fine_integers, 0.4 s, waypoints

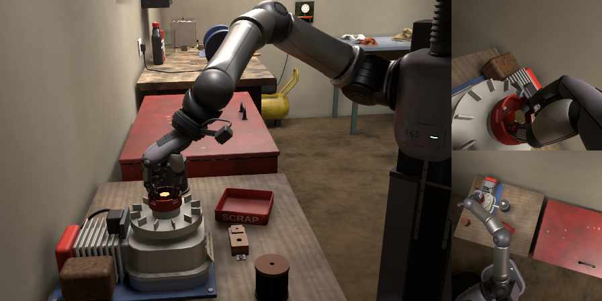R 620 -270 157, 0 0 -100, 83 -56 0, 9, tips 14 24 105, 13 54 105, 6 38 59, -8 35 51. Base. Camera 1072 286 502, -70 -63 -35, -66 75 -3
61973,-27050,15677,27759,14677,-62,921,1386,2411,10480,1299,5393,10531,558,3791,5893,-832,3504,5129,0,0,0

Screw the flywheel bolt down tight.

61984,-27059,15674,27763,14669,-68,403,-51,2882,10418,2519,5068,10450,556,3784,5896,-828,3504,5056,-4,7,3
